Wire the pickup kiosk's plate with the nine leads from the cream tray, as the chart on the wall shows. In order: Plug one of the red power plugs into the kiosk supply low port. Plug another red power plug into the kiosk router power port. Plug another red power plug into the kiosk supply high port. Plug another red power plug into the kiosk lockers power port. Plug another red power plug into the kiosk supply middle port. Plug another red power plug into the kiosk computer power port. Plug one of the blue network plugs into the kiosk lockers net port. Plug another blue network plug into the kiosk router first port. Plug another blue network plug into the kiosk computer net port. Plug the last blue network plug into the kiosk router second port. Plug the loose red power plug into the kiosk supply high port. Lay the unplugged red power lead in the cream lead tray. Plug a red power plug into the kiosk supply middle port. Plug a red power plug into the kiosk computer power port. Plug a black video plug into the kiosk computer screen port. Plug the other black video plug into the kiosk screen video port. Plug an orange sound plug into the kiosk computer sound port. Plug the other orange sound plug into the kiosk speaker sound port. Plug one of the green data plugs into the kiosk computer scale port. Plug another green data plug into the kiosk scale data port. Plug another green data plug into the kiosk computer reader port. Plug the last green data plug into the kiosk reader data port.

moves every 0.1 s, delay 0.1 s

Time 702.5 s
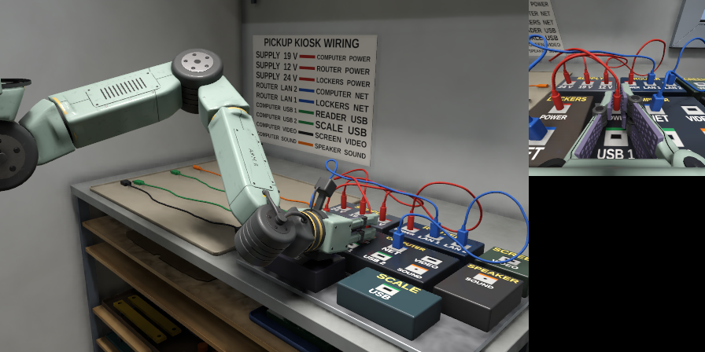C516 R542578456571521567569500427011e466517484

hold
R499500499500500500500
R500501500500500500511
hold
hold
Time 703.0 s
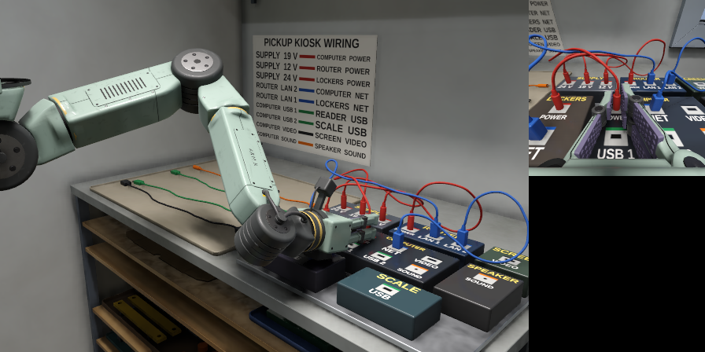C516 R542578456571521567569500427015e466517484

hold
hold
R496497496499500502500
R492493492496500504500
R489487491493499507500
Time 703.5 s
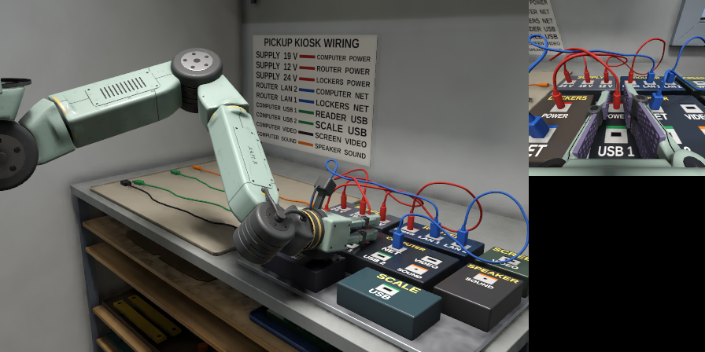C516 R541578455571523567569500427022e466517484

R488483492492498509500
R490477493490498511500e487481509
R491472496488497512500
R492467499487495513500
R493466501487494513500
